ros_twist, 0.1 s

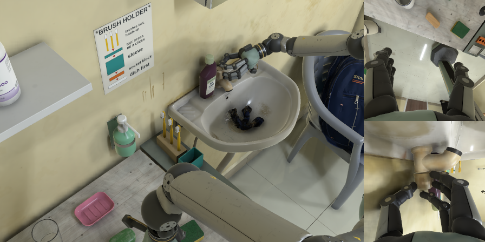R 726 -382 175, 57 76 -30, -80 60 0, 30, tips 0 -24 144, 23 20 146, 0 24 146, -23 -5 141. L 458 444 340, 0 0 -100, 0 -100 0, 126, tips 0 76 145, 23 -74 147, 0 -74 147, -23 -74 147. Base. Camera 233 756 1259, 34 -57 -75, -85 -53 1

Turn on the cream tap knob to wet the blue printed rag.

right_twist: {linear: {x: 0.000, y: 0.000, z: 0.000}, angular: {x: 0.00, y: 0.00, z: 0.00}}
right_gripper: {position: 0.015}
right_thumb: {thumb_x: 0.000, thumb_y: 0.000, thumb_z: 0.000}
right_index: {index_x: 0.000, index_y: 0.000, index_z: 0.000}
right_middle: {middle_x: 0.000, middle_y: 0.000, middle_z: 0.000}
right_ring: {ring_x: 0.000, ring_y: 0.000, ring_z: 0.000}
left_twist: {linear: {x: 0.000, y: 0.000, z: 0.000}, angular: {x: 0.00, y: 0.00, z: 0.00}}
left_gripper: {position: 0.126}
left_thumb: {thumb_x: 0.000, thumb_y: 0.000, thumb_z: 0.000}
left_index: {index_x: 0.000, index_y: 0.000, index_z: 0.000}
left_middle: {middle_x: 0.000, middle_y: 0.000, middle_z: 0.000}
left_ring: {ring_x: 0.000, ring_y: 0.000, ring_z: 0.000}
cmd_vel: {linear: {x: 0.000, y: 0.000}, angular: {z: 0.00}}
